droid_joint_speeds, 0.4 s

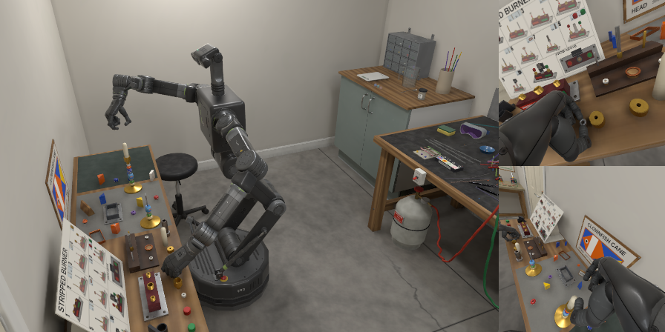R joints 99 32 -73 97 -86 69 -140, 463 2 1184, -20 28 -94, 82 57 0, 22, tips 16 21 106, 17 72 108, 6 43 74, -10 40 66, -22 39 60. L joints 60 90 -96 71 154 -26 -49, 379 631 846, 10 -23 -97, -98 -18 -5, 4, tips 18 -32 106, 19 -58 108, 6 -44 74, -10 -40 66, -21 -39 59. Torso joints 326. Base. Camera 468 1736 1943, -29 -81 -51, -94 35 -1

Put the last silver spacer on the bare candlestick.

[0.00, 0.01, 0.00, 0.00, 0.00, 0.00, 0.00, 0.77, 0.000, 0.000, 0.000, 0.000, 0.000, 0.000, 0.000, 0.000, 0.000, 0.000, 0.000, 0.000, 0.000, 0.000, 0.000, 0.08, 0.13, 0.17, 0.20, -0.52, -0.10, 0.43, 1.00, 0.000, -0.007, -0.003, 0.002, 0.005, -0.002, 0.000, 0.000, -0.011, 0.000, 0.000, -0.011, 0.001, 0.000, -0.008, 0.000, 0.000, 0.000, 0.000]
